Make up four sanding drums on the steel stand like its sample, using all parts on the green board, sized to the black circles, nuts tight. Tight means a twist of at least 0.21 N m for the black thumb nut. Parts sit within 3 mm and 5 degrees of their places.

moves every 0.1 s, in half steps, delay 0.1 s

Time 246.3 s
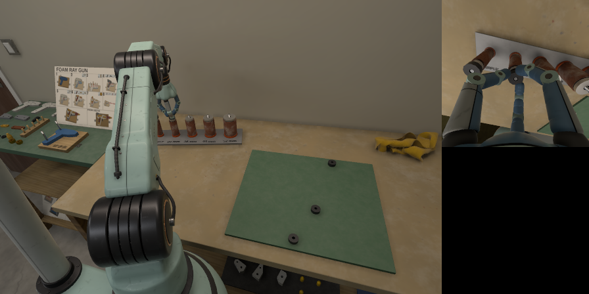C537 R433633488500600500592500461022t500482645i518499645m489517646e445552404

R500484500500494500500t500489500i509510501m488502500
R502476497500496500500t500489501i507512502m489500501
R510470483500492500500t500494501i504511502m492498501
R525470463500486500500t500500501
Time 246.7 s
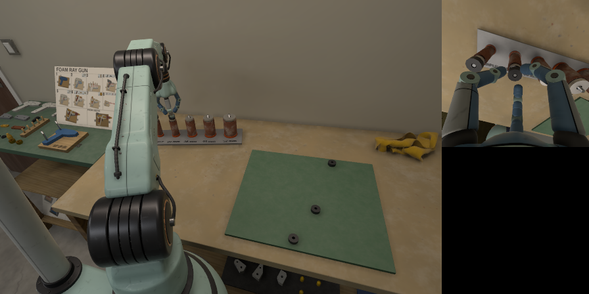C537 R433630487500600500594500467038t500472646i525507646m479517646e445550403

R544482440500476500500i500503500
R557498422500468500500t500501500i500502500m499499500
R562506414500466500500
R561510411498464499500
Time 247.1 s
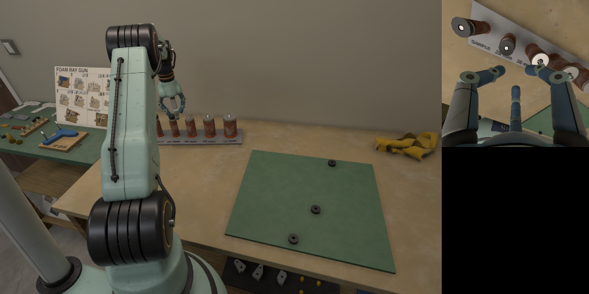C537 R442626476500600501599500483041t500471647i525513647m476515647e450534394

R561512411498464499500
R563514412498464499500
R562512414498466499500
R561512411498464499500
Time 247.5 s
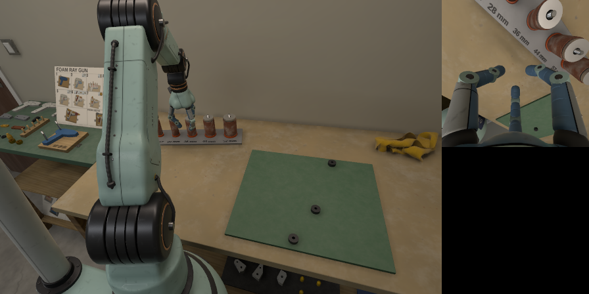C537 R456629456500600501599500511042t500471647i525514647m475515647e457520382

R560512413498464499500
R563512412498464499500
R562512414498466499500
R560514413498466499500
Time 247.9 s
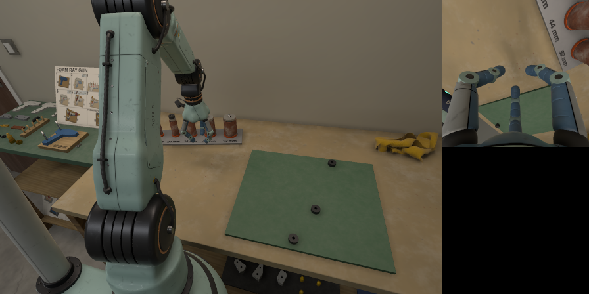C537 R470631437500600501593500537042t500471647i525514647m475515647e463512371

R561514411498464499500
R562512414498464499500
R563512412498464499500
R563512412497464498500
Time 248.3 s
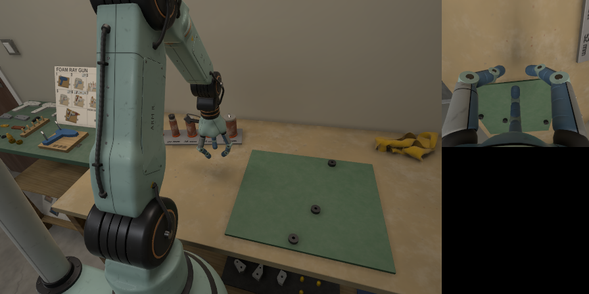C537 R484634418500600501580500561042t500471647i525514647m475515647e468507362

R560512413497464498500
R560512413498464499500
R563514412498464499500
R565512413498464499500
